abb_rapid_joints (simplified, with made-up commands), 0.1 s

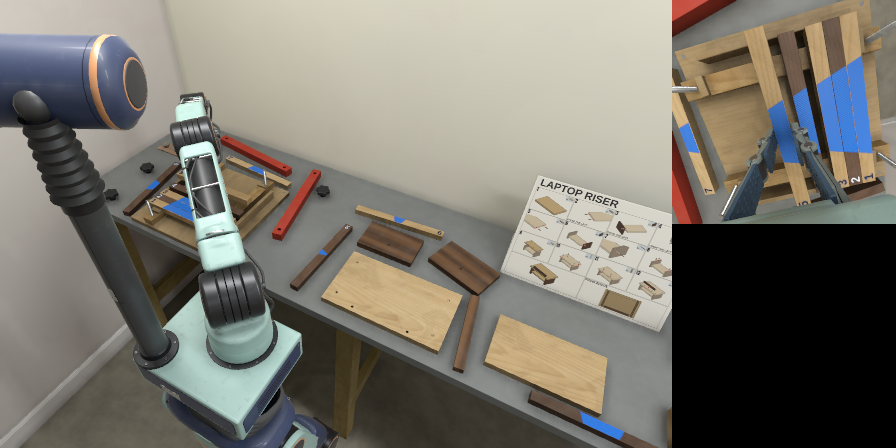R joints -50 62 -6 49 5 70 135, 486 491 95, 0 -1 -100, -100 0 0, 25. Torso joints 401. Base. Camera -328 -409 991, 64 34 -68, 48 -88 2
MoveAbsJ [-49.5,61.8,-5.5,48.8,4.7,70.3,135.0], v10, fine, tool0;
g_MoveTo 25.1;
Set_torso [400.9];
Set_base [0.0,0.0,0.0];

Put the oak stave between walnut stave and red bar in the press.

MoveAbsJ [-49.3,61.8,-5.4,49.1,4.9,69.4,135.1], v30, fine, tool0;
g_MoveTo 15.2;
Set_base [0.0,-0.1,0.0];
